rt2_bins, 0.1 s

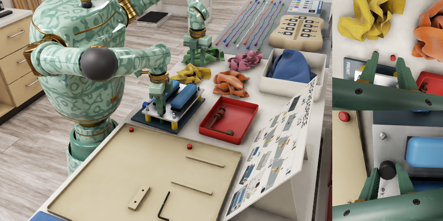R 412 -54 81, 1 0 -100, -20 98 0, 31. L 434 258 129, -1 1 -100, 100 -6 -1, 34. Base. Camera 881 -894 737, -39 72 -57, 90 44 -6

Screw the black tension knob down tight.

0 128 128 128 128 128 84 255 128 128 128 128 128 128 177 128 128 128
